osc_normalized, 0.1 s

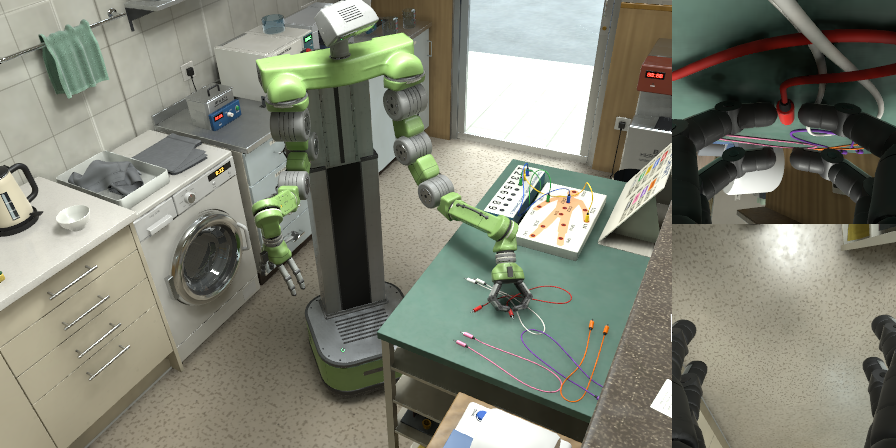R 397 -343 911, -2 3 -100, 87 48 0, 126, tips 18 -74 147, 18 74 147, -18 74 147, -18 -74 147. L 698 284 816, 69 -21 -69, 29 96 0, 13, tips 18 16 129, 18 -12 129, -18 -13 129, -18 13 129. Base. Camera 1850 -468 2111, -80 17 -57, 27 96 -9

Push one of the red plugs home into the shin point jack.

[0.000, 0.000, 0.000, 0.000, 0.000, 0.000, -1.00, 0.000, 0.000, 0.000, 0.000, 0.000, 0.000, 0.000, 0.000, 0.000, 0.000, 0.000, 0.000, 0.000, 0.000, 0.000, 0.000, 0.000, 0.000, 0.75, 0.000, 0.003, 0.007, 0.000, -0.021, 0.010, 0.000, -0.020, 0.014, 0.000, 0.025, 0.014, 0.000, 0.000, 0.000]
